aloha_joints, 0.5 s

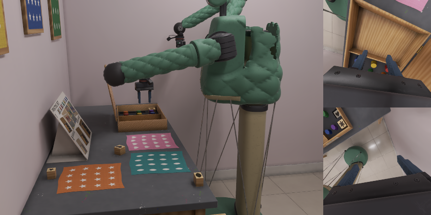R joints 36 136 -50 140 113 -61 11, 321 -586 393, 0 0 -100, 0 -100 0, 110. L joints 78 21 -96 121 -105 87 33, 523 -100 161, 0 0 -100, 93 36 0, 54. Torso joints 747. Base. Camera 223 1930 635, 9 -97 -24, -100 -9 -1
[1.366, 0.363, -1.675, 2.111, -1.834, 1.516, 0.568, 0.49, 0.626, 2.382, -0.868, 2.445, 1.968, -1.065, 0.200, 1.00, 0.747, 0.000, 0.000, 0.000]

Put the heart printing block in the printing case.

[1.365, 0.609, -1.672, 2.220, -1.843, 1.502, 0.626, 0.52, 0.626, 2.381, -0.870, 2.442, 1.968, -1.066, 0.197, 1.00, 0.746, 0.000, 0.000, 0.000]
